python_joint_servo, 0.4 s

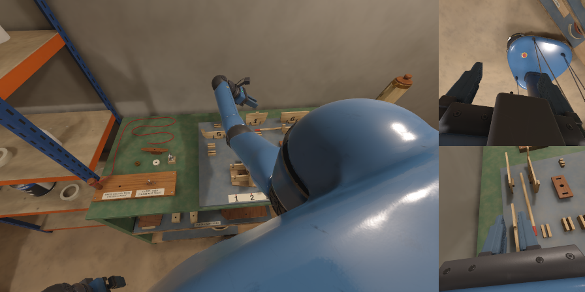R joints 25 49 51 -56 -102 -94, 539 -631 1060, -45 -69 -57, -84 54 0, 22. L joints 19 -22 137 0 -115 -19, 271 281 905, 0 0 -100, 0 -100 0, 94. Torso joints 715. Base. Head -38 53. Camera 89 -45 1633, 47 -37 -80, -62 -79 0
right.servo_j([0.438, 0.853, 0.893, -0.986, -1.780, -1.639])
right.gripper.move(0.022)
left.servo_j([0.330, -0.388, 2.390, 0.000, -2.001, -0.329])
left.gripper.move(0.094)
torso.move(0.715)
base.move(0.000, 0.000, 0.000)
head.move(-0.663, 0.924)

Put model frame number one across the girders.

right.servo_j([0.481, 0.845, 0.778, -0.961, -1.678, -1.558])
left.servo_j([0.331, -0.387, 2.389, 0.001, -2.001, -0.330])
